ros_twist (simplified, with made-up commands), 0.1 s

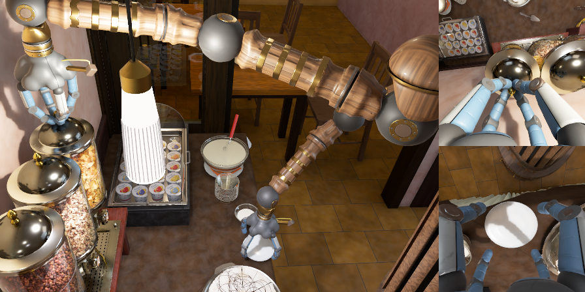R 440 214 46, 0 0 -100, -3 100 0, 149, tips 0 -85 179, 84 0 179, 0 84 179, -84 0 179. L 704 792 793, 3 0 -100, -100 -2 -3, 7, tips 0 13 179, 13 0 179, 0 -14 179, -14 0 179. Camera -150 1010 1372, 57 -52 -64, -65 -76 4

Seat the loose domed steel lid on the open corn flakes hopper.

right_twist: {linear: {x: 0.000, y: 0.000, z: 0.000}, angular: {x: 0.00, y: 0.00, z: 0.00}}
right_gripper: {position: 0.149}
right_thumb: {thumb_x: 0.000, thumb_y: 0.000, thumb_z: 0.000}
right_index: {index_x: 0.000, index_y: 0.000, index_z: 0.000}
right_middle: {middle_x: 0.000, middle_y: 0.000, middle_z: 0.000}
right_ring: {ring_x: 0.000, ring_y: 0.000, ring_z: 0.000}
left_twist: {linear: {x: 0.001, y: -0.005, z: 0.001}, angular: {x: 0.00, y: 0.00, z: 0.00}}
left_gripper: {position: 0.010}
left_thumb: {thumb_x: 0.000, thumb_y: 0.018, thumb_z: 0.003}
left_index: {index_x: 0.000, index_y: 0.000, index_z: 0.000}
left_middle: {middle_x: -0.004, middle_y: -0.012, middle_z: 0.006}
left_ring: {ring_x: -0.021, ring_y: 0.000, ring_z: 0.001}
